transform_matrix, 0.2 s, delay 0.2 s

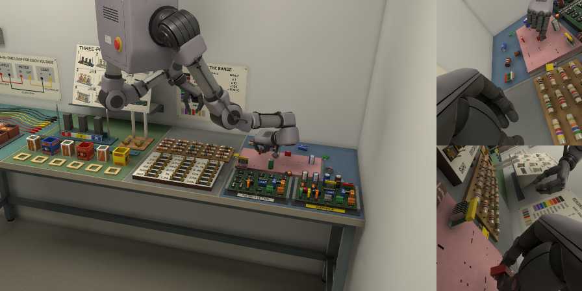R 518 -109 45, 36 46 -81, -41 86 30, 0, tips 15 37 124, 21 56 125, 5 45 63, -12 43 56, -28 40 51. L 369 215 157, 0 0 -100, -82 57 0, 18, tips 15 -30 124, 22 -63 125, 5 -63 125, -11 -40 66, -27 -38 59. Base. Camera -630 -1355 844, 54 73 -42, 81 -58 3
right matrix: -0.836 -0.411 0.365 0.518 -0.222 0.860 0.460 -0.109 -0.502 0.303 -0.810 0.045; gripper: 0.000; thumb: 0.015 0.037 0.124; index: 0.021 0.056 0.125; middle: 0.005 0.045 0.063; ring: -0.012 0.043 0.056; little: -0.028 0.040 0.051
left matrix: -0.573 -0.819 0.002 0.369 -0.819 0.573 -0.002 0.215 0.001 -0.003 -1.000 0.157; gripper: 0.018; thumb: 0.015 -0.030 0.124; index: 0.022 -0.063 0.125; middle: 0.005 -0.063 0.125; ring: -0.011 -0.040 0.066; little: -0.027 -0.038 0.059
base: 0.000 0.000 0.000

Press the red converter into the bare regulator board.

right matrix: -0.834 -0.411 0.369 0.519 -0.218 0.859 0.463 -0.109 -0.507 0.306 -0.806 0.016; thumb: 0.018 0.049 0.120; index: 0.020 0.043 0.120; ring: -0.012 0.042 0.056; little: -0.027 0.040 0.052
left matrix: -0.574 -0.819 0.002 0.370 -0.819 0.574 -0.003 0.215 0.001 -0.003 -1.000 0.157; thumb: 0.015 -0.031 0.124; ring: -0.012 -0.041 0.066; little: -0.027 -0.037 0.059
